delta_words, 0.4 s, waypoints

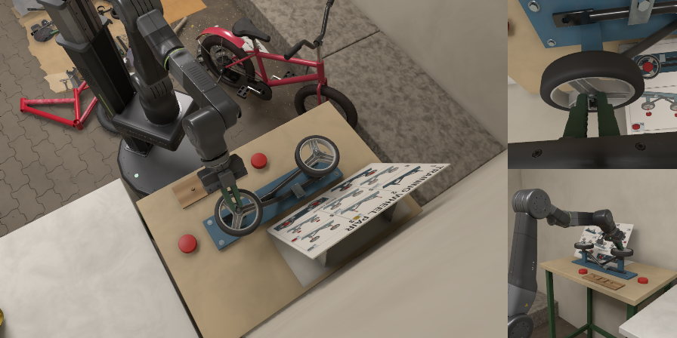R -25 809 275, 33 76 -56, 86 0 51, 10. Camera 964, 3 91 42, 100 -3 0

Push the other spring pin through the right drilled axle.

R near 1 tipaway 0 open 15
